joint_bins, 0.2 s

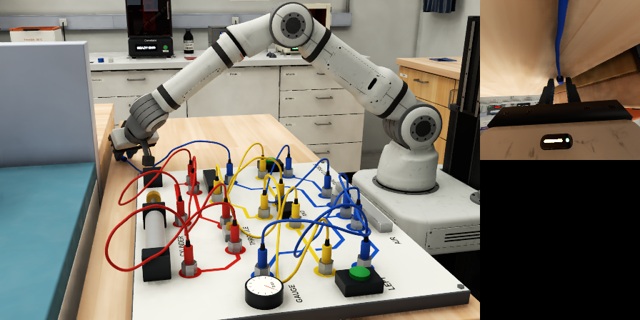R joints 3 48 79 -66 48 -73, 775 -184 18, 33 -69 -65, 90 43 0, 22. Torso joints 393. Base. Camera 701 1074 402, -18 -93 -31, -98 19 0

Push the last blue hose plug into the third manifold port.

128 129 128 127 127 129 52 128 128 128 128
